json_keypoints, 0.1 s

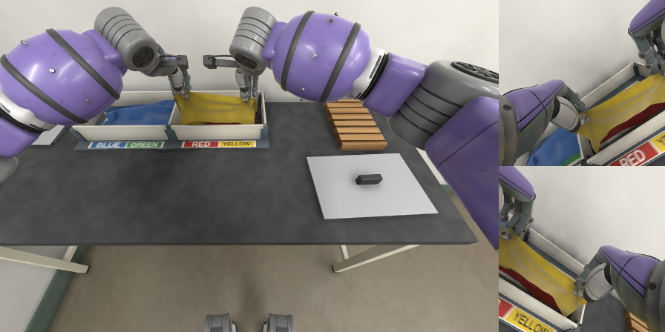R 650 13 149, 10 1 -99, 99 5 10, 0, tips 15 33 124, 21 47 125, 4 48 126, -13 47 122. L 649 185 150, 10 0 -99, -99 3 -10, 0, tips 19 -45 122, 22 -58 124, 6 -50 125, -13 -51 122. Base. Head 0 54. Camera 169 0 471, 58 0 -81, 0 -100 0
{"right": {"points": [638.2, 12.6, 268.1, 640.4, 12.9, 147.7, 660.3, 13.9, 149.8], "thumb": [15.0, 33.0, 124.1], "index": [20.9, 46.9, 124.5], "middle": [3.9, 47.6, 125.5], "ring": [-12.6, 47.2, 122.0]}, "left": {"points": [636.3, 184.9, 269.1, 638.9, 185.1, 148.7, 658.8, 184.6, 150.8], "thumb": [18.8, -44.5, 122.1], "index": [22.3, -58.4, 124.0], "middle": [6.5, -49.6, 124.7], "ring": [-12.8, -50.5, 122.0]}, "base": [0.0, 0.0, 0.000], "head": [0.001, 0.949]}

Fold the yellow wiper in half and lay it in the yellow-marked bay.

{"right": {"points": [636.6, 12.5, 259.6, 638.6, 12.8, 139.2, 658.4, 13.8, 141.2], "thumb": [19.9, 71.8, 105.0], "index": [18.2, 25.7, 113.2], "middle": [5.3, 35.3, 118.3], "ring": [-12.6, 47.6, 122.0]}, "left": {"points": [634.0, 185.0, 260.5, 636.4, 185.2, 140.1, 656.3, 184.6, 142.2], "thumb": [20.1, -73.0, 105.7], "index": [19.9, -42.2, 116.9], "middle": [4.5, -38.7, 118.6]}, "base": [-0.1, 0.0, 0.000]}
